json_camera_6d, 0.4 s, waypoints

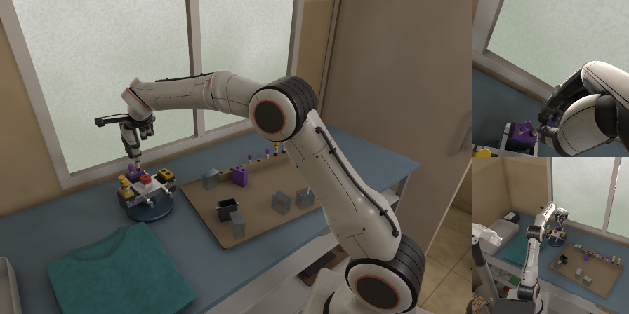R -338 -8 1021, -4 82 57, -48 -52 71, 5, tips 21 52 176, 34 77 178, 9 80 177, -14 61 79, -31 59 72. Base. Camera 709, 1 -85 -52
{"arm": {"position": [-0.338, -0.008, 1.021], "rotation": [-0.874, 0.251, -0.416, -0.484, -0.518, 0.705], "gripper": 0.005, "thumb": [0.021, 0.052, 0.176], "index": [0.034, 0.077, 0.178], "middle": [0.009, 0.080, 0.177], "ring": [-0.014, 0.061, 0.079], "little": [-0.031, 0.059, 0.072]}, "base": [0.000, 0.000, 0.000]}

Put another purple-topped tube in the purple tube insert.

{"arm": {"position": [-0.338, 0.016, 1.036], "rotation": [-0.874, 0.250, -0.416, -0.484, -0.518, 0.706], "gripper": 0.000, "thumb": [0.022, 0.062, 0.173], "index": [0.032, 0.073, 0.177], "middle": [0.008, 0.075, 0.175], "ring": [-0.014, 0.061, 0.079], "little": [-0.030, 0.059, 0.072]}, "base": [0.000, 0.000, 0.000]}
